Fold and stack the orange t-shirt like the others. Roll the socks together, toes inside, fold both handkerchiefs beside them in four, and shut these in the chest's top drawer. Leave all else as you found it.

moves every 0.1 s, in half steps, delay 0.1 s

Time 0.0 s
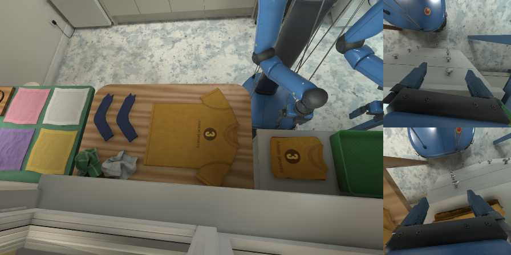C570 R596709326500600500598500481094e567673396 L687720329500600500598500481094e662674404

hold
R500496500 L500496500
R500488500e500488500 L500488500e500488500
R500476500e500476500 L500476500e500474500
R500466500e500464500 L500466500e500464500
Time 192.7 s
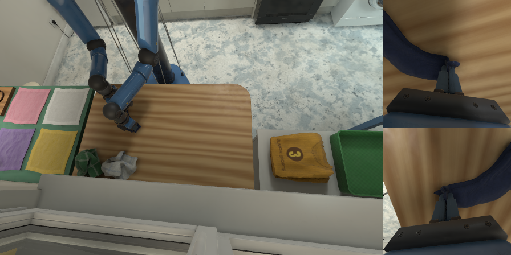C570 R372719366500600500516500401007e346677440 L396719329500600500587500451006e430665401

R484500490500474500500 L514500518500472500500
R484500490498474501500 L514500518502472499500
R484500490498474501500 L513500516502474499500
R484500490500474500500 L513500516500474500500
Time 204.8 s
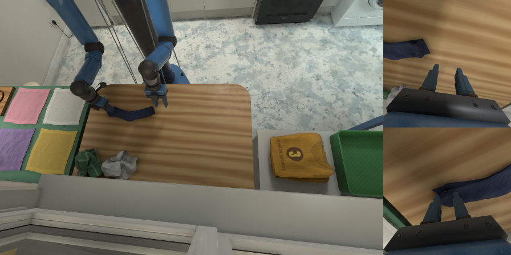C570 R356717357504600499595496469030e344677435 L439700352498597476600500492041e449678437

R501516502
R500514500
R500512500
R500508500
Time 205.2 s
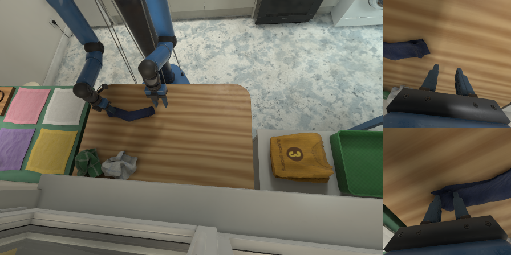C570 R356721357504600499595496469030e344677436 L439700352498597476600500492041e449678437

R500506500
hold
hold
R503506501500500500496
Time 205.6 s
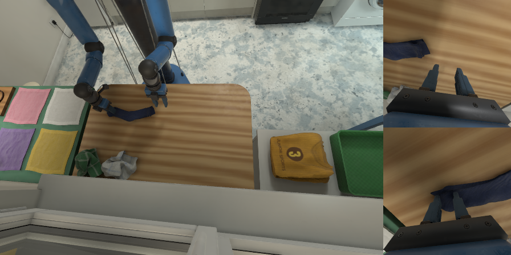C570 R356721357504600499595496469030e344677436 L439700352498597476600500492041e449678437

R504506500500500500490
R506506499
R508506498501500497490
R508506498
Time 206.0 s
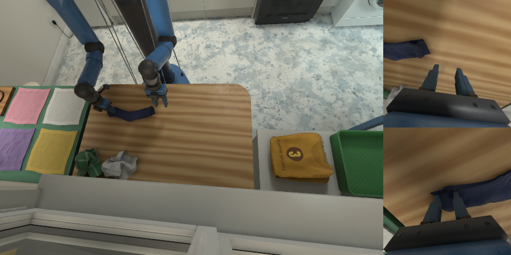C570 R357721357503600498595496469025e344677436 L439700352498597476600500492041e449678437

R506506499500500500490
R506506499
R508506498502500499490
R506504499502500499493
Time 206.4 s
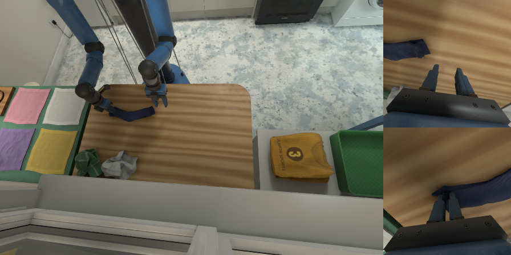C570 R358721357504600498595496469011e344677436 L439700352498597476600500492041e449678437

R504504500500498500494
R503504501500498500494
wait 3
R501504502502500499490
hold
hold
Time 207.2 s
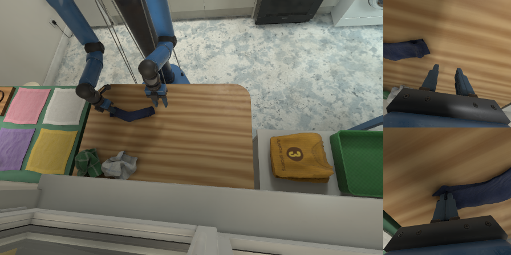C570 R359721356504600498595496470004e344677435 L439700352498597476600500492041e449678437

hold
hold
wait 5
R501500502502500504500
R503496501502500508500
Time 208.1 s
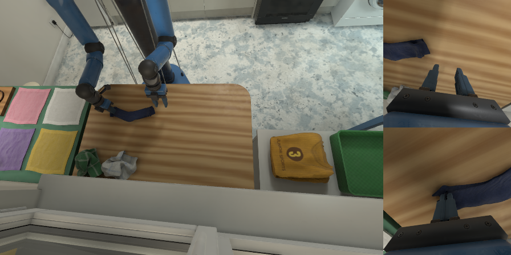C570 R359721356504600499595496470004e344677435 L439700352498597476600500492041e449678437

R504492498503500510500
R504486498505500513500 L500500500
R502482499506500515500
R503484501505500513500
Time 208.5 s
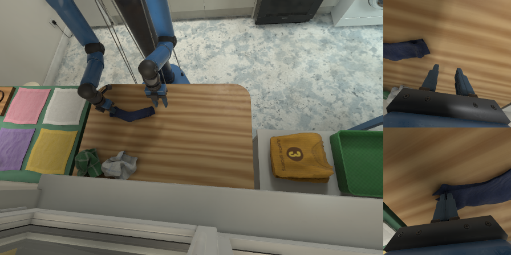C570 R359719356496600501595504470004e346676433 L439700352498597476600500492041e449678437

R502486499504500512500
R502490499502500508500
R500494500501500506500
hold
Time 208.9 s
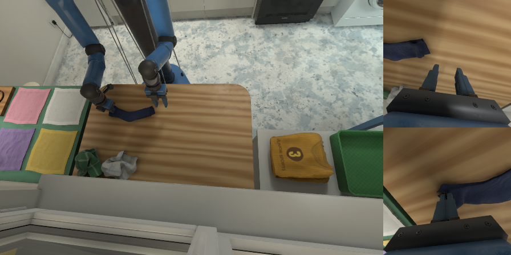C570 R360717356488599504595513470004e347675430 L439700352498597476600500492041e449678437

hold
hold
R500500500 L500498500
R500502500e500492500 L500492500e500492500
Re499484503 L500484500e500484500
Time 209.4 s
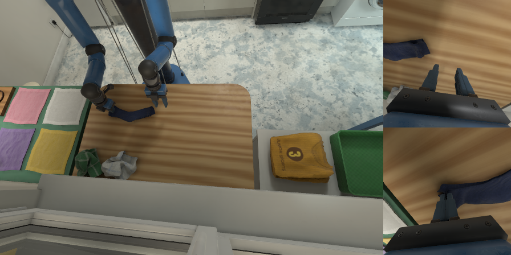C570 R360716356486599504594514470004e348675429 L439700352498597476600500492041e449678437

Re499478503 L500478500e500476500
Re498472505 L500472500e500470500
Re498466505 L500466500e501466502
Re498464505 L501462502e501462502
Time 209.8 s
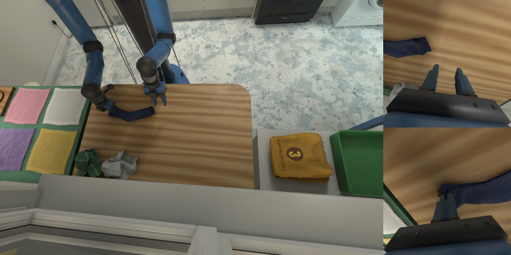C570 R360716356486599504594514470004e347671430 L439694351498597476600500492041e449673437

Re498462505 L501462502e501462502
Re499462503 L500462500e500462500
Re499464503 L500464500e500464500
Re500468500 L500468500e500468500
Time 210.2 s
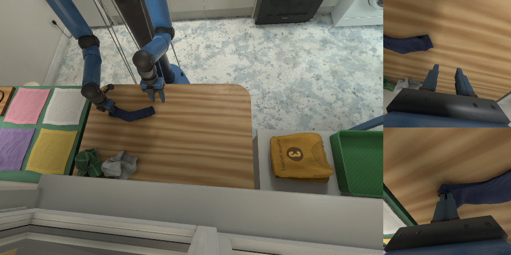C570 R360716356486599504594514470004e347662431 L439685352498597476600500492041e449665437

R500498500e500472500 L500474500e500472500
Re500480500 L500480500e500480500
L500486500e500488500
hold
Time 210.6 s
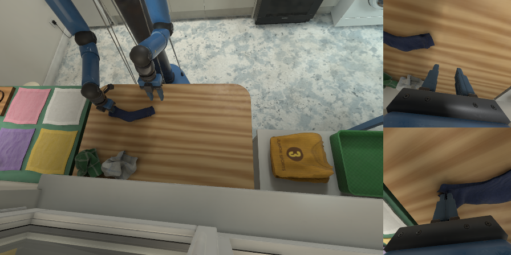C570 R360716356486599504594514470004e347656431 L439680352498597476600500492041e449658437

hold
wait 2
R498498501
R496498500 B500502500
R492498502 B500504500
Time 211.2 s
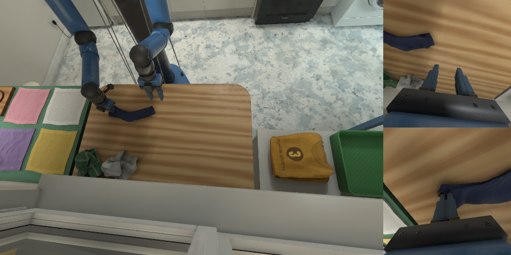C570 R359716356486599504594514470004e347656431 L439680351498597476600500492041e449658437

R492498502 B500505500
R489500501 B501506500
R487500500 B501507500
R485500501 B500508499
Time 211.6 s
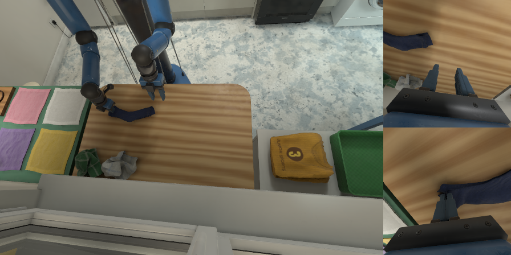C570 R359716356486599504594514470004e348656432 L442680351498597476600500492041e451658437

R483498502 B500509499
R479498504 B501510500
R479500504 B501511500
R479500502 L500500500 B500511500
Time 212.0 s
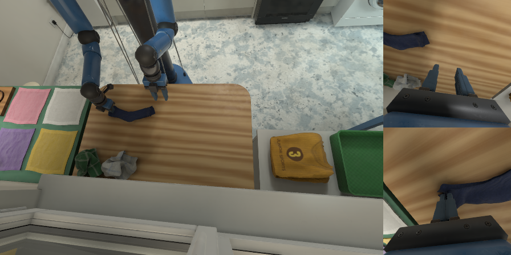C570 R359716356487599504594514470004e351656432 L445680351498597476600500492041e455658436

R477498503 B500512500
R473498505 B501513500
R472500503 B501514499
R472500503 B501515499
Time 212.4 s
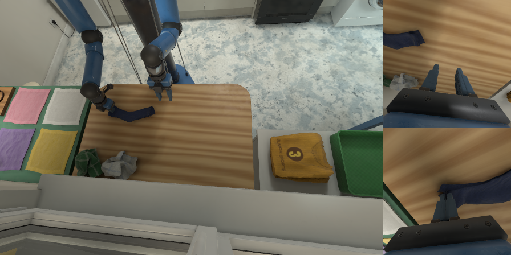C570 R359716356487599504594514470004e355657433 L451680350498597476600500492041e460658436

R471500504 B501516500
R471500504 B501516500
R471498504 B501516499
R467498506 B501516499
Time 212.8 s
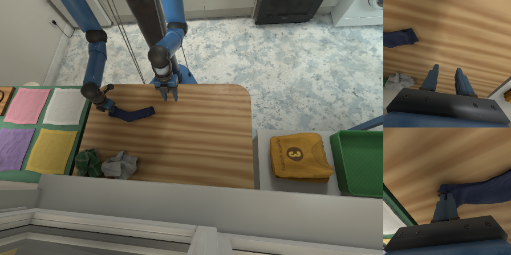C570 R360716356487599504594514470004e361657434 L458680349498597476600500491041e467658435

R466500504 B501516500
R468500503 B501516500
R468500503 B501517499
R468500503 B501517499
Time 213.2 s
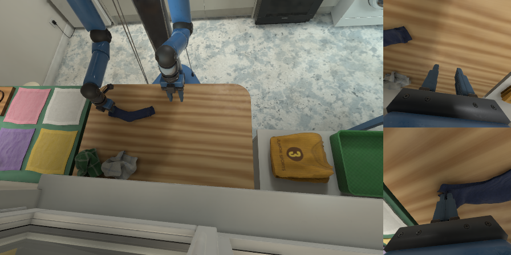C570 R359716356487599504594514469004e367657434 L464680348498597476600500491041e474658434

R468498503 B501517500
R467498506 B501517500
R467500506 B501517499
R468500503 B501516499
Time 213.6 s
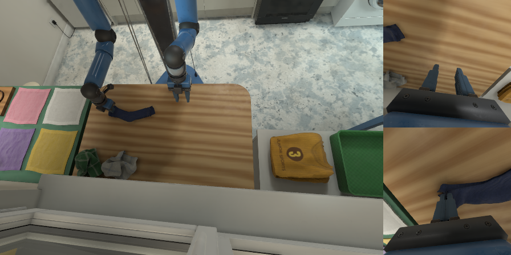C570 R359716356487599504594514469004e373657434 L472680347498597476600500491041e481658432

R470498502 B501515500
R471498504 B501515500
R471500504 B501514500
R473500505 B501514499
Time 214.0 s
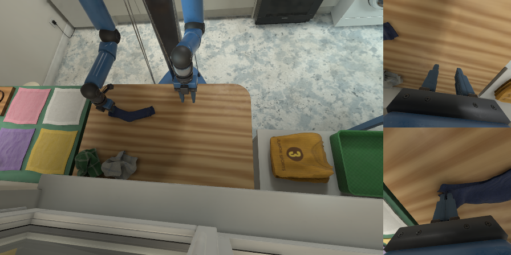C570 R359716356487599504594514469004e379657433 L478680346498597476600500491041e488658431

R475500504 B501513499
R477500503 B500513500
R477498503 B500512500
R479498502 B501511500
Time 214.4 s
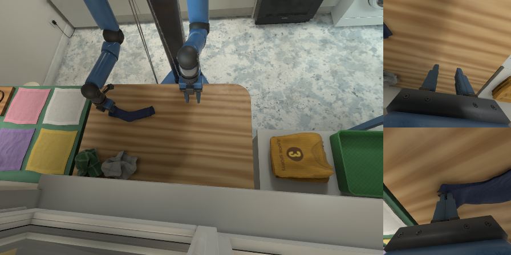C570 R360716356487599504594514469004e384657432 L484680345497597476600500491041e494658431

R481498503 B501510500
R483500502 B501509500
R483500502 B500508499
R485500501 B500507499
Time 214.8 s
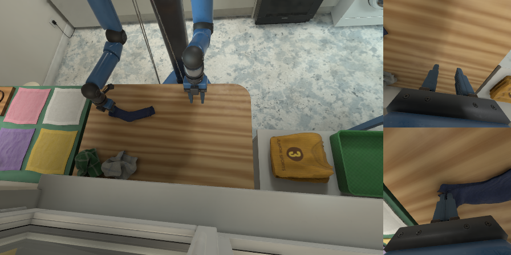C570 R360716356486599504594514469004e388657431 L488680344497597476600500491041e498658430

R489500501500498500500 B500506500
R492500502 B501505500
R494500501 B500503500
R494500501 B500502500
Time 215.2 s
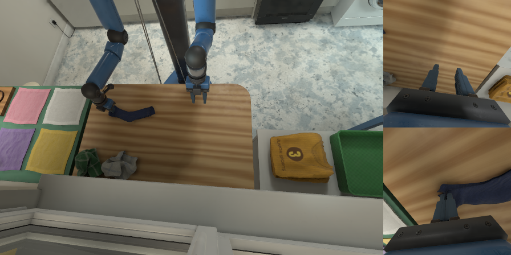C570 R360716356487599504594514470004e390657431 L491680344497597476600500491041e501658429

hold
hold
hold
R500498500501500502500
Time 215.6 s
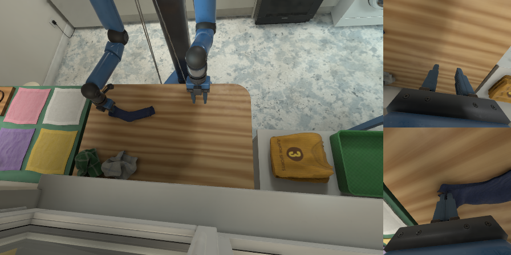C570 R359716357487599504594514470004e391657431 L491680344497597476600500491041e501658429

R502498499501500506500
R504496500503500510500
R507492501506500515500
R508490498506500520500
